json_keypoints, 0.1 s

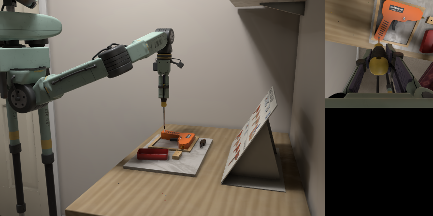R 496 480 217, 0 0 -100, 50 -87 0, 30. Camera 1294 -687 449, -56 80 -21, 82 57 0
{"arm": {"points": [496.2, 479.9, 336.9, 483.2, 502.1, 217.0, 508.2, 458.2, 216.8]}}

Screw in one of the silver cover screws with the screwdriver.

{"arm": {"points": [495.5, 479.5, 336.9, 487.1, 485.2, 216.9, 504.3, 475.1, 216.9]}}
